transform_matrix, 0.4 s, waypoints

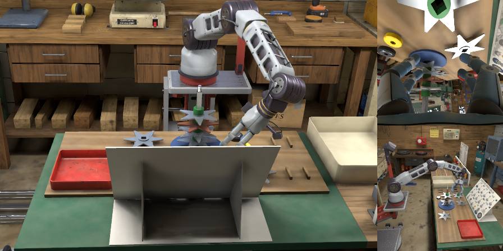R 937 54 116, -28 -49 -83, 86 -51 0, 78, tips 19 -47 147, 18 47 147, -18 47 147, -18 -47 146. Base. Camera 2215 -193 844, -88 7 -47, 6 100 3
matrix: 0.421 0.862 -0.281 0.937 0.712 -0.506 -0.487 0.054 -0.562 0.005 -0.827 0.116; gripper: 0.078; thumb: 0.019 -0.047 0.147; index: 0.018 0.047 0.147; middle: -0.018 0.047 0.147; ring: -0.018 -0.047 0.146
base: 0.000 0.000 0.000

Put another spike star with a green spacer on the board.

matrix: 0.769 0.330 -0.548 0.884 0.269 -0.944 -0.191 -0.015 -0.580 0.000 -0.815 0.171; ring: -0.018 -0.046 0.146
